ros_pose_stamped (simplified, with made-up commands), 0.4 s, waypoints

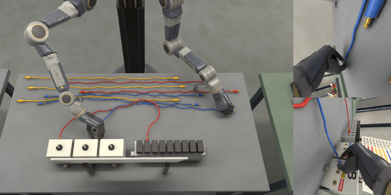R 680 -151 60, 71 3 -70, 1 100 4, 9, tips 15 29 124, 15 64 125, 7 43 74, -10 40 66, -21 39 59. L 515 525 12, 9 73 -68, -100 9 -4, 0, tips 14 -37 124, 16 -59 126, 6 -44 70, -10 -40 62, -21 -39 56. Base. Camera 1076 81 1202, -47 1 -88, 1 100 0
right_pose: {position: {x: 0.6801, y: -0.1506, z: 0.0596}, orientation: {x: 0.011, y: 0.922, z: 0.019, w: 0.386}}
right_gripper: {position: 0.0094}
right_thumb: {thumb_x: 0.0146, thumb_y: 0.0294, thumb_z: 0.1242}
right_index: {index_x: 0.0151, index_y: 0.0643, index_z: 0.1251}
right_middle: {middle_x: 0.0067, middle_y: 0.0433, middle_z: 0.0743}
right_ring: {ring_x: -0.0097, ring_y: 0.0400, ring_z: 0.0661}
right_little: {little_x: -0.0212, little_y: 0.0391, little_z: 0.0591}
left_pose: {position: {x: 0.5145, y: 0.5251, z: 0.0121}, orientation: {x: -0.625, y: 0.669, z: 0.256, w: 0.309}}
left_gripper: {position: 0.0000}
left_thumb: {thumb_x: 0.0139, thumb_y: -0.0367, thumb_z: 0.1240}
left_index: {index_x: 0.0155, index_y: -0.0595, index_z: 0.1260}
left_middle: {middle_x: 0.0065, middle_y: -0.0438, middle_z: 0.0703}
left_ring: {ring_x: -0.0097, ring_y: -0.0401, ring_z: 0.0623}
left_little: {little_x: -0.0209, little_y: -0.0394, little_z: 0.0564}
base: {forward: 0.0000, left: 0.0000, turn_left: 0.000}

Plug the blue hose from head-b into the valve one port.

right_pose: {position: {x: 0.6803, y: -0.1500, z: 0.0596}, orientation: {x: 0.011, y: 0.922, z: 0.019, w: 0.386}}
right_gripper: {position: 0.0092}
right_thumb: {thumb_x: 0.0143, thumb_y: 0.0299, thumb_z: 0.1243}
right_index: {index_x: 0.0146, index_y: 0.0642, index_z: 0.1251}
right_middle: {middle_x: 0.0066, middle_y: 0.0434, middle_z: 0.0745}
right_ring: {ring_x: -0.0097, ring_y: 0.0400, ring_z: 0.0655}
right_little: {little_x: -0.0209, little_y: 0.0391, little_z: 0.0591}
left_pose: {position: {x: 0.5210, y: 0.4947, z: 0.0261}, orientation: {x: -0.585, y: 0.695, z: 0.255, w: 0.333}}
left_thumb: {thumb_x: 0.0152, thumb_y: -0.0434, thumb_z: 0.1221}
left_index: {index_x: 0.0166, index_y: -0.0499, index_z: 0.1229}
left_middle: {middle_x: 0.0065, middle_y: -0.0439, middle_z: 0.0664}
left_ring: {ring_x: -0.0097, ring_y: -0.0401, ring_z: 0.0593}
left_little: {little_x: -0.0206, little_y: -0.0396, little_z: 0.0535}
